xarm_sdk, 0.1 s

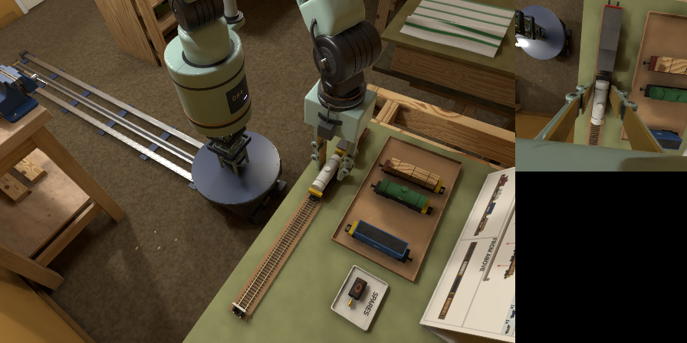R 659 -257 44, 0 0 -100, 100 0 0, 47. Camera 849 -725 760, -39 41 -82, 82 56 -11
arm.set_servo_cartesian([659.4, -257.0, 43.9, -180.0, 0.1, 90.0])
arm.set_gripper_position(226)

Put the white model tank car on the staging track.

arm.set_servo_cartesian([659.4, -256.8, 44.0, -179.9, 0.1, 90.0])
arm.set_gripper_position(248)
